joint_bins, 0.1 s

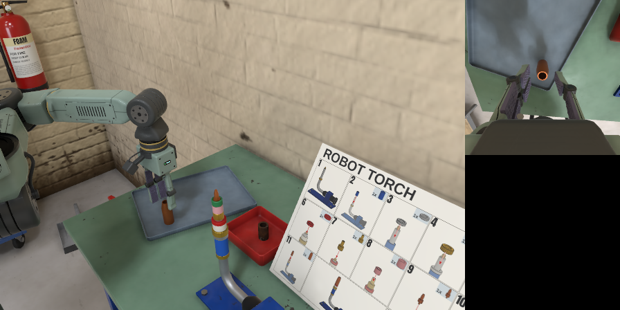R joints -60 94 82 135 82 93 118, 563 -44 82, 0 0 -100, -22 -97 0, 45. Torso joints 618. Base. Camera -3 -650 673, 71 49 -51, 53 -84 -7

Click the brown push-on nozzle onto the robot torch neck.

128 126 133 129 133 126 128 96 128 128 128 128
